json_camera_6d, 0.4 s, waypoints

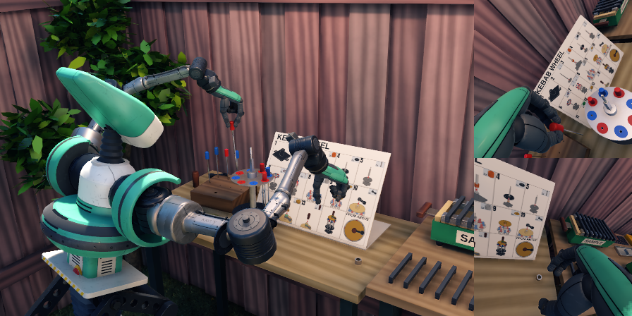R 262 114 1478, -2 87 50, 92 -17 34, 45, tips 15 17 124, 24 76 125, 7 77 125, -10 40 66, -21 39 60. L -16 -119 1750, 3 93 36, -94 15 -30, 8, tips 13 -33 125, 21 -56 126, 4 -55 125, -10 -40 66, -21 -39 60. Base. Camera 888, -5 -93 -36
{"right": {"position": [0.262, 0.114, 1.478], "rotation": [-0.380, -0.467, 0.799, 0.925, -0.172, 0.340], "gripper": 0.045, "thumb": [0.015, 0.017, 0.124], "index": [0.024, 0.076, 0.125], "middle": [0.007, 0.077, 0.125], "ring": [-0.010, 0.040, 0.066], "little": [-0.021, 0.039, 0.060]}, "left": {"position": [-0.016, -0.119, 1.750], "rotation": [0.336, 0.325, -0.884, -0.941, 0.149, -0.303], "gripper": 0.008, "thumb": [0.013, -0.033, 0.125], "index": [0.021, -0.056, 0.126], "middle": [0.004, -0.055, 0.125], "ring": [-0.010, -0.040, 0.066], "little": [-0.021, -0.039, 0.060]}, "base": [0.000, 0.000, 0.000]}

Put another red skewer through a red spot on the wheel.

{"right": {"position": [0.262, 0.114, 1.478], "rotation": [-0.380, -0.467, 0.798, 0.925, -0.172, 0.340], "gripper": 0.045, "thumb": [0.015, 0.016, 0.124], "index": [0.024, 0.076, 0.126], "middle": [0.007, 0.077, 0.125], "ring": [-0.010, 0.040, 0.066], "little": [-0.021, 0.039, 0.060]}, "left": {"position": [0.000, -0.116, 1.698], "rotation": [0.336, 0.324, -0.885, -0.941, 0.149, -0.303], "gripper": 0.000, "thumb": [0.014, -0.042, 0.123], "index": [0.020, -0.051, 0.124], "middle": [0.004, -0.050, 0.122], "ring": [-0.009, -0.040, 0.066], "little": [-0.021, -0.039, 0.060]}, "base": [0.000, 0.000, 0.000]}
